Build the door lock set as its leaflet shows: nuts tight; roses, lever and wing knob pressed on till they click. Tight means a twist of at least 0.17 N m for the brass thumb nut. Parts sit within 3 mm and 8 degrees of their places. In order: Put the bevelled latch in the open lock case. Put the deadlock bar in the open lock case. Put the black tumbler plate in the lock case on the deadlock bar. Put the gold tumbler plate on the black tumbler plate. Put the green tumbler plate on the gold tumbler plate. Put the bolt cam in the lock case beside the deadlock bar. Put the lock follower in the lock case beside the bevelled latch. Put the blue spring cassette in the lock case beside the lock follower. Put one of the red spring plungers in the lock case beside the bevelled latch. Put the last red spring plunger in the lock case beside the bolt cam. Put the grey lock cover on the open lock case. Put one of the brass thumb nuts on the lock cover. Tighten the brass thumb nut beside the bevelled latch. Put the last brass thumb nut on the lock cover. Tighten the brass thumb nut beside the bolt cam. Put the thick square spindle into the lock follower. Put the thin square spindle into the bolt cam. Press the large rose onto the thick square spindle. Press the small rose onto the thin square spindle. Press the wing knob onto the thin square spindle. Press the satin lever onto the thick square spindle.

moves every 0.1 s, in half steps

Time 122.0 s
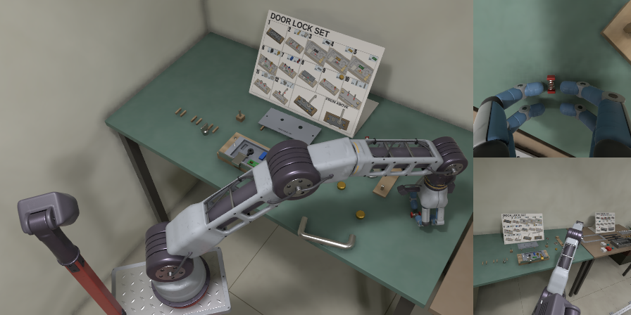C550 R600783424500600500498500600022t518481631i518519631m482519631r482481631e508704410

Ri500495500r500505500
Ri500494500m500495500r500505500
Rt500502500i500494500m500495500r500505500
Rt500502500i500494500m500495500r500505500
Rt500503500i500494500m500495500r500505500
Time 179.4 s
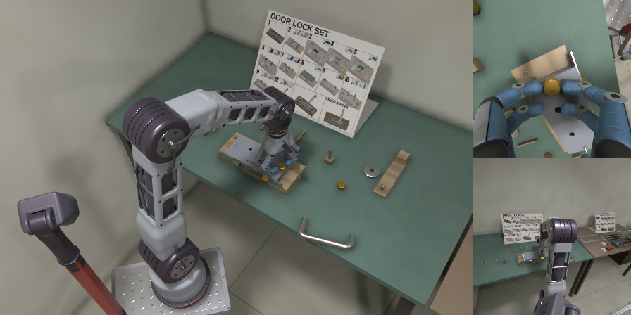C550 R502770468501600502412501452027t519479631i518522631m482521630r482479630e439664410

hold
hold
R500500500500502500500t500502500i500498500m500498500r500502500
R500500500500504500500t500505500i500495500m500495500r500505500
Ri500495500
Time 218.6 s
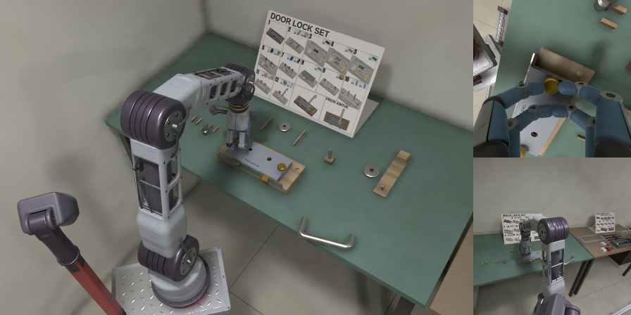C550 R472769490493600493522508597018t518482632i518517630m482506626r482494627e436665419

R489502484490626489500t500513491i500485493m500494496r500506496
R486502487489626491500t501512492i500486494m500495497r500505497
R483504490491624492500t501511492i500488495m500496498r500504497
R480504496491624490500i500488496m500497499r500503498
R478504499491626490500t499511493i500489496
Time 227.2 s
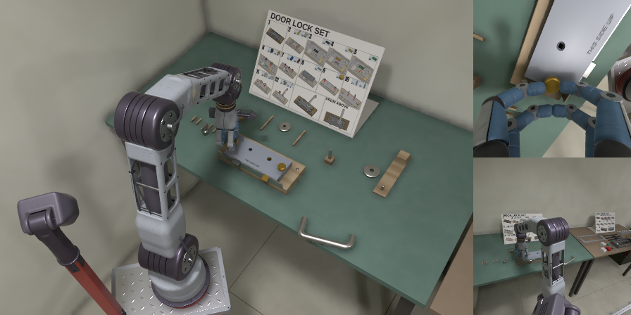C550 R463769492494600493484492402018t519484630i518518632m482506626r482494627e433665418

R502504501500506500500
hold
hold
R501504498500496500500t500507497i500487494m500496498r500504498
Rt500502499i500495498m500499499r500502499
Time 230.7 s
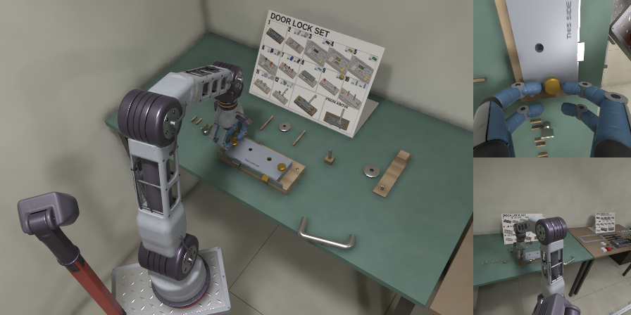C550 R465769494494600493435490425028t519478630i518522631m482521631r482479631e434666421

R500500500502494501500
hold
hold
R500500500500502500500t499502500i500498500m500498500r500502500
R500500500500504500500t499505500i500495500m500495500r500505500
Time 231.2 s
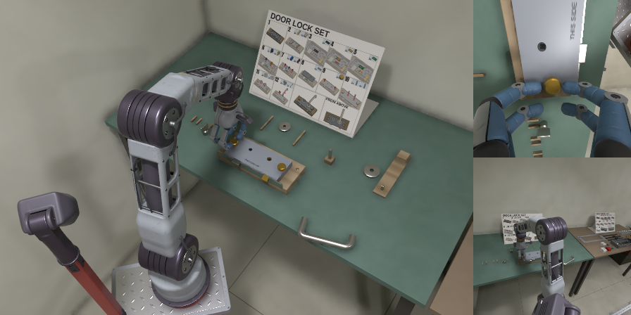C550 R464769494494600493439491421028t519478630i518522631m482521631r482479631e434665420

Ri500495500
R502500501498504499500t500504500i500499500m500495500r500505500
Rt500498500m500495500r500505500
R501502503500510500500t500498500i500498499m500499500r500501500
R506502507497550497500t500506496i500485493m500489494r500511494
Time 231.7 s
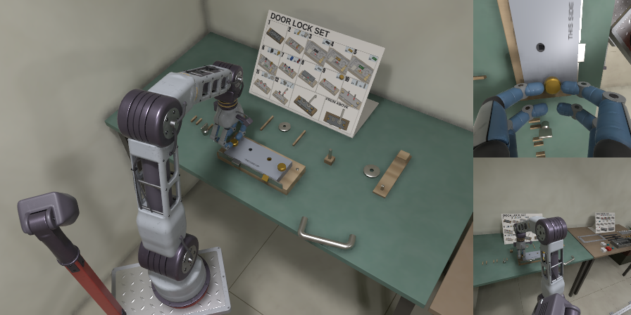C550 R465769494494600493437490423023t518481631i518520631m482514631r482485631e434666421

R511502509494596493500t500515491i500475484m500479485r500520485
R517502510491620490500t500519487i500469477m500474479r500526479
R519502506491626490500t501518489i500471479m500483487r500517487
R521502503491624490500t501520488i500468478m500481487r500519488
R520502500493624490500
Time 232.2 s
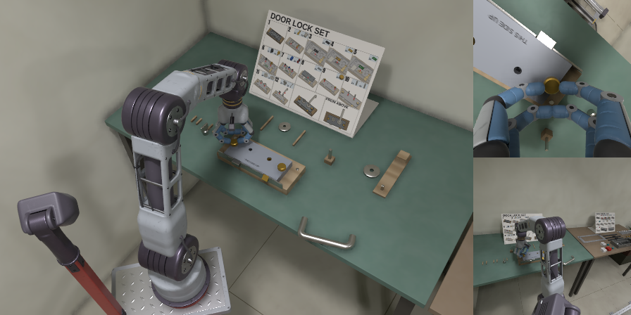C550 R469770496494600493401494512019t519483630i518518630m482506625r482494625e436666423

R518502493493626490500
R516502489491626490500t499521486m500480485r500519486
R513504486491624492500t499519487i500470480m500482487r500517488
R509502484491624490500t500516489i500473483m500485490r500514491
R505502483491626490500i500475485m500486491
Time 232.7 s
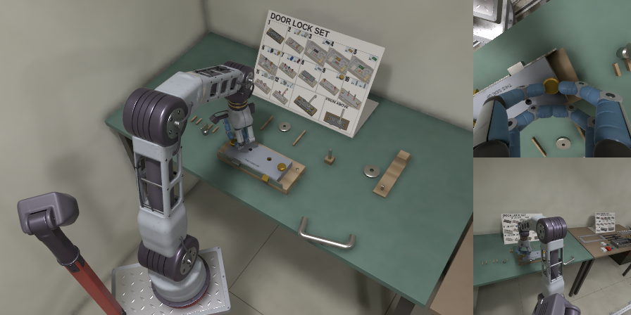C550 R472769493493600493467504594018t517483631i518517630m482506626r482494626e437666421

R502502481491626490500t502518488i500474483m500485489r500515490
R497502481491626490500t501517488i500476485m500486490r500513491
R492502483491626490500t501514490i500480489m500489493r500510494
R487502485491626490500t500512492i500484492m500493496r500507496
R483502488491624492500t500510494i500488496m500497498r500503499
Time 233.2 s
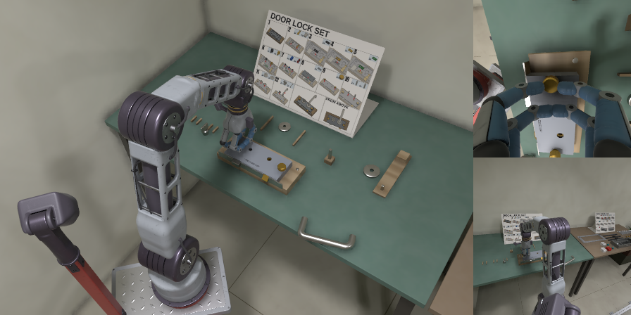C550 R472769488494600493571509570017t519482631i518515629m482506627r482494626e435665417

R479502493491624492500t499507495i500493498m500501500r500499500
R477502497491626490500t500505497i500496500m500503502r500497502
R478502501491626490500m500502501
R479502508491626492500
R480502511491626492500t500505497
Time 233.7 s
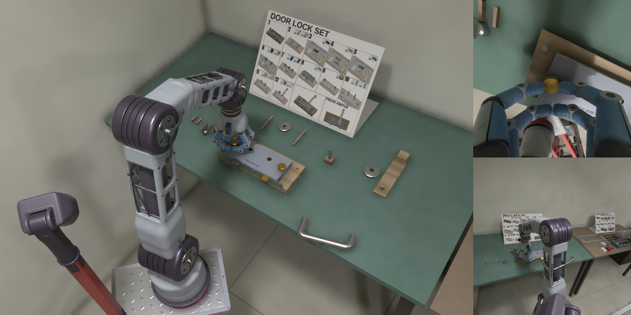C550 R467769487493600494594504467018t519482631i518516631m482508628r482492628e433664415

R483502514491624492500
R486504516491624492500
R490504517491626492500i500493498
R494504519491626492500
R496506518491616492500
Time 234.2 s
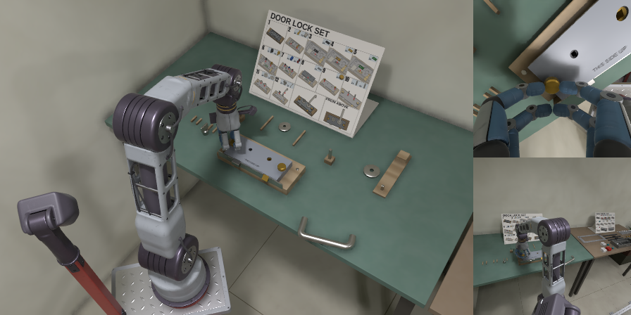C550 R464769491494600493511494401019t518483630i518518632m482508628r482492628e433665417

R499506513493576495500i500492497
R499504506
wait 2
Rt500502500i500496499
Rt500499500i500499500
R497504501502496501500i500501500m500501500
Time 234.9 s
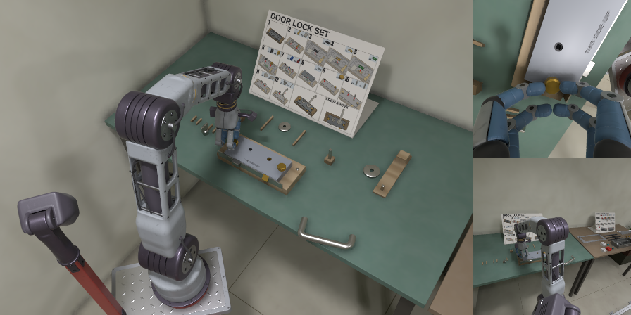C550 R464769492494600493478492403019t518483629i518519632m482508628r482492628e433665419

R498504499502486501500r500499500
R499502493503446503500t500498500i500501500m500502500r500498500
R500502485505404509500i500501500m500502500r500497500
R502500481509378510500t500495500i500505500m500506500r500494500
R508500482509374510500i500505499m500510501r500490501
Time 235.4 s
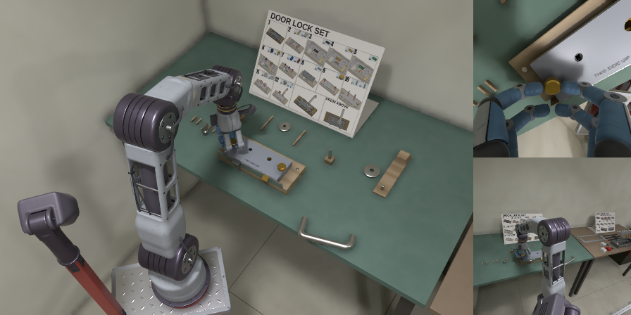C550 R464769489494600493545497411027t518479629i518522631m482513628r482487628e433665417

R511498485509374510500t500498501i500503499m500509502r500491502
R515500487507374510500i500499500m500507502r500493502
R516500489509374510500i500497500
R518502495509376510500
R520502500509376510500
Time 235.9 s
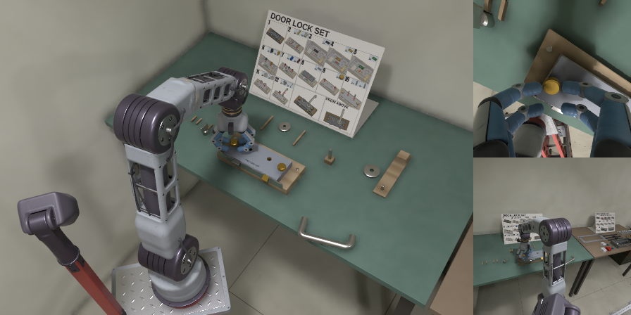C550 R468769487493600493599506490028t518478630i518522631m482521630r482479630e433664416

R520502504509374508500
R518502508509374508500
R515502511509374508500
R511502514507374510500
R508502517507374510500
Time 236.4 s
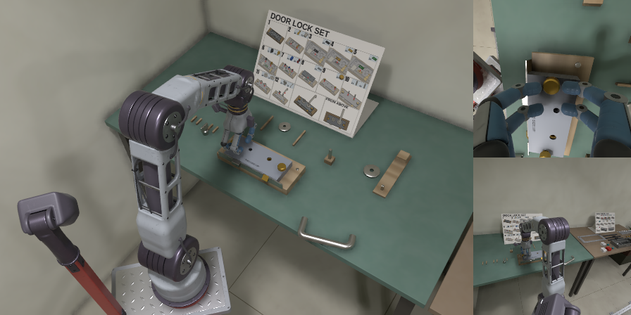C550 R472770489493600493542509590027t518478630i518522631m482521630r482479630e435665418

R505502519509376510500
R500500520509376508500
R496500520509374508500
R492500518509374510500
R491502516509376510500
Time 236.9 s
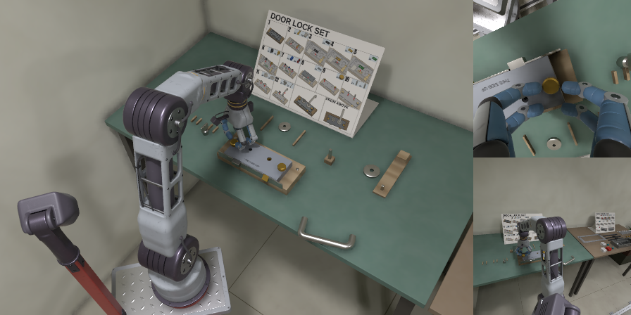C550 R471770494493600493437501577027t518478630i518522631m482521630r482479630e437666422

R486500511509376510500
R483500508509374508500
R481498505509374508500
R480498500509374508500
R482500496507376510500
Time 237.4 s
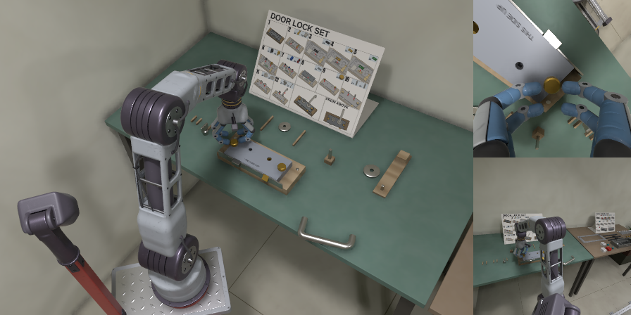C550 R467770496494600493403492477027t518478630i518522631m482521630r482479630e435666422

R484500493507376510500
R484498491507382510500
R491498492506424507500
R497500497503470503500
hold
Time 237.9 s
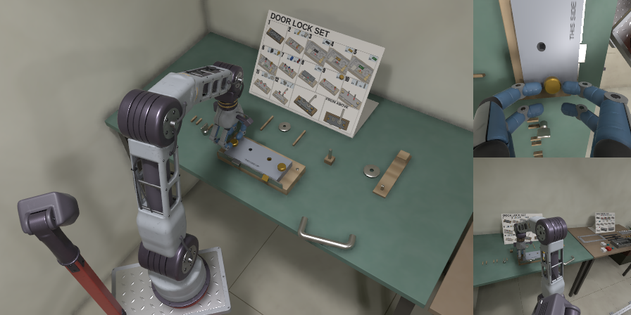C550 R464769494493600493439490421027t518478630i518522631m482521630r482479630e434666421

hold
Rt500502500i500498500m500499500r500502500
R500500500501502498500t500506500i500495500m500495500r500505500
R500500500501504498500i500495500
Ri500500499m500495500r500505500
Rt500498500i500501499m500495500r500505500
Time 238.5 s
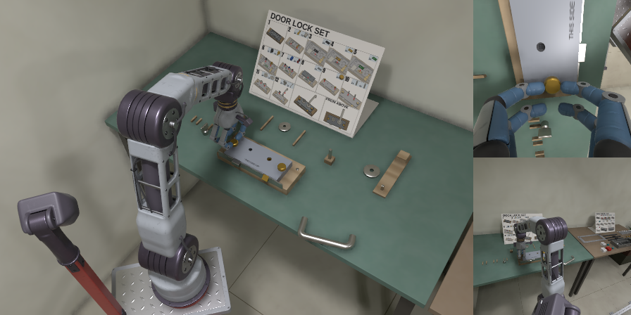C550 R465769494494600494438491422021t518483631i518520631m482517630r482484630e434665420

R502502501498502499500m500495500r500505500
R502502501498504499500m500495500r500505500
R500500500500504500500m500495500r500505500
Rm500495500r500505500
R500500500500502500500m500495500r500505500
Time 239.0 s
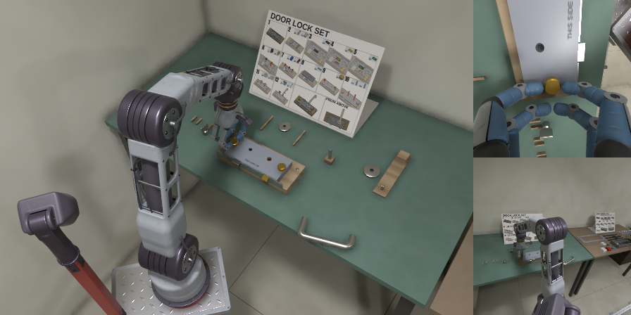C550 R465769494494600493436491424024t518480631i518521630m482509630r482492631e434665420

R501500503500504500500m500495500r500505500
R501500503498512499500t500506498i500494498m500495497r500505497
R505502504497548497500t500514493i500482490m500484488r500516488
R512502507494588493500t500516491i500477487m500480484r500520484
R516502509492610492500t500514492i500480489m500482486r500518486
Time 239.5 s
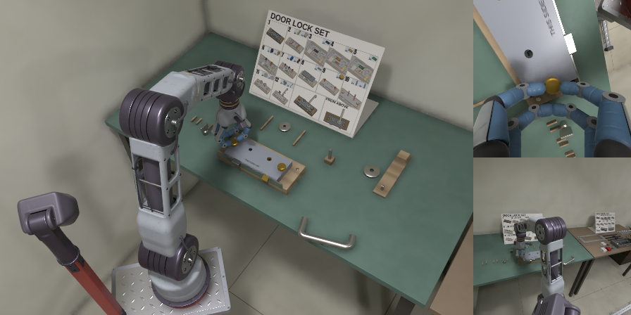C550 R466770495494600493410491458019t518484630i518519629m482505629r482495629e435666422

R517502505492614492500t500516491i500478488m500481486r500519486
R517502501493616490500i500477487m500480486r500520486
R516502498493616490500t500516490i500476486r500521485
R515502496492616492500t500517489m500479485r500521484
R514502493492616492500t500518488i500476486m500478484r500522483
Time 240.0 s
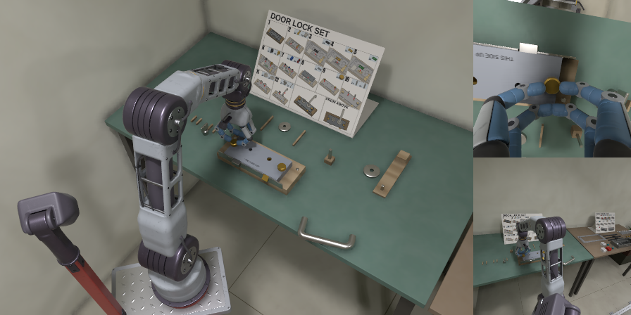C550 R471770495493600493417498556018t518484631i518518629m482505629r482495629e437666423

R513502490491616490500i500475485m500478483
R510502487491616490500t501519486m500477482r500523482
R508502486493616490500
R505502485493616490500t501521485i500474484m500476481r500524480
R498502484491616492500
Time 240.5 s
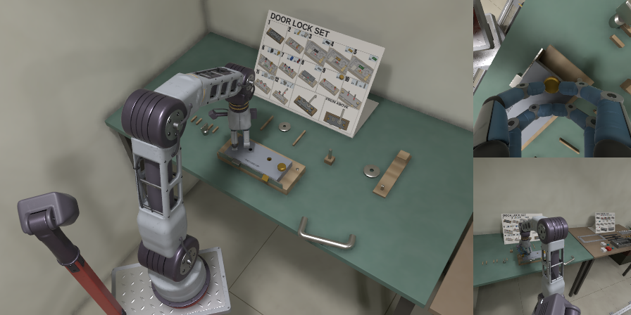C550 R473769491493600493506507600018t518483632i518517629m482505629r482495629e436666420

R494502484491616492500t500522483i500474483m500475479r500525479
R491502485491616490500
R489502486491618490500t501523481i500473482m500474478r500526477
R485502489491618490500
R484502493491616492500
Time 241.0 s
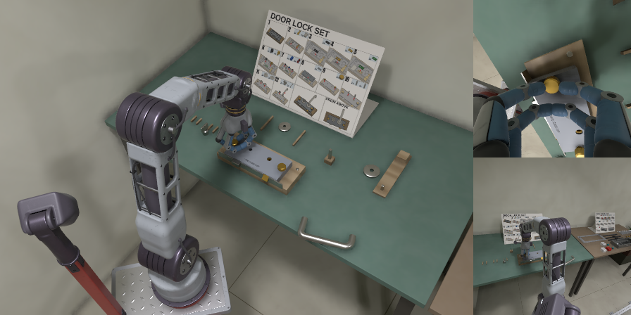C550 R471769487493600493584509554018t517484632i518517629m482505629r482495629e434665417

R482502496491616492500
R482502501491616492500
R483504504491616490500
R483504508491616490500
R484504511491618490500
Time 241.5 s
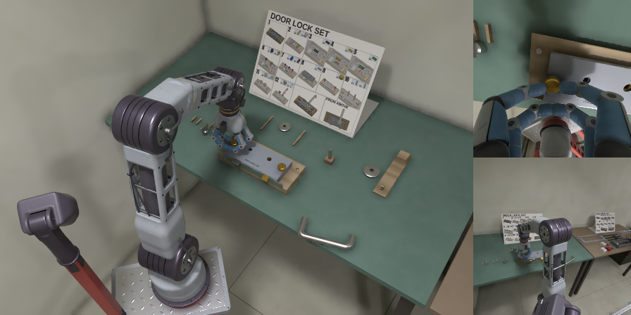C550 R466769487494600493585502447018t517485631i518518630m482505629r482495629e433664415

R488504512492610492500i499471480
R493506510495572496500
R499506506498530499500
R502506505498508499500i499471481
hold
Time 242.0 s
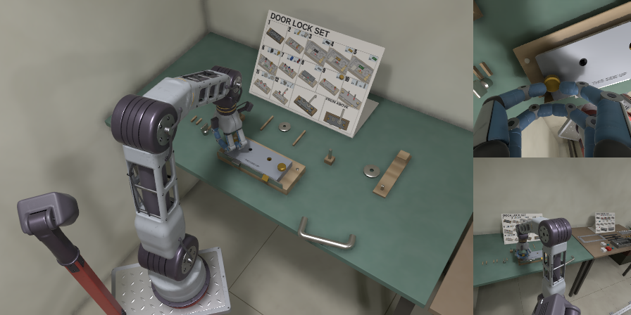C550 R464768488494600493556497417017t517485631i518518630m482505629r482495629e432664415

Ri499471481
R505506504499504502500i499471481
R504506506500512500500i499471481
R502506505498520499500i498471482
R502506505498518499500i498471482
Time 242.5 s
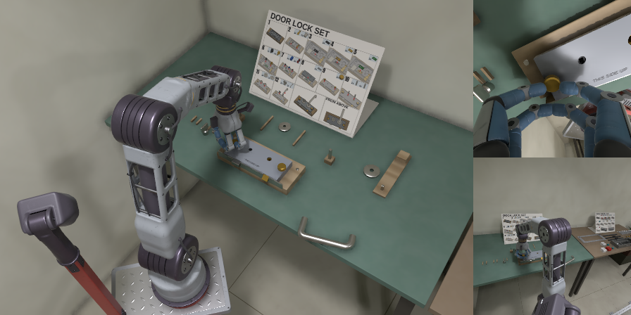C550 R464768489494600493551497414017t517485631i518518630m482505629r482495629e432664416

Ri498471482
Ri498471482
Ri498471481
R503506503500508500500i498471481
R501506507498532499500i498471481
R501506512497554497500i498471482
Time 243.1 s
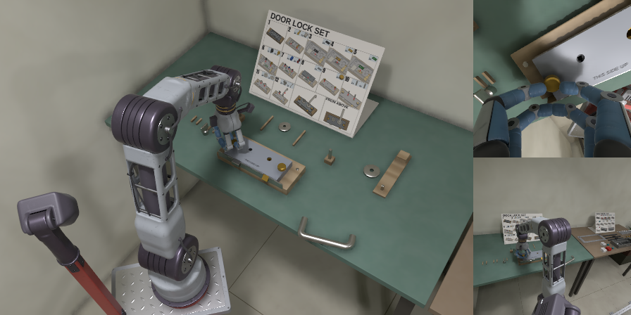C550 R463768489494600493541496409017t517485631i518518630m482505629r482495629e432664416

R502506510497544497500t502521481i498471481
R502506505498522499500i498471481
Rt502521482i497470480
Ri497470480
Ri497470480
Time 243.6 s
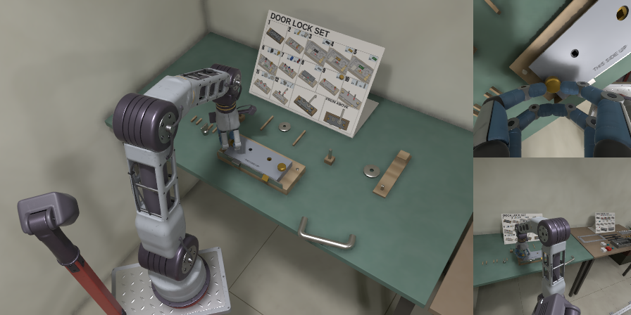C550 R464768491494600493522495403018t517485630i518519631m482505629r482495629e433665417

R500506500497512501500i497470480
R499508502498520499500i497470480
R499508502498516499500i497470479
Ri497470479
R501506498499502502500i497470480
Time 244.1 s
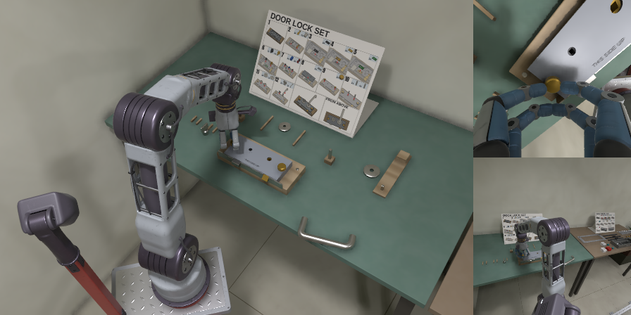C550 R464768491494600493513494401018t517485630i518519631m482505629r482495629e433665417

Ri497470480
Rt502518488i498476486m500479485r500521484
Rt501506496i499491496m500492495r500508495
Rt499500500i500499500m500499500r500501500
Rt499499500i500501500m500501500r500499500
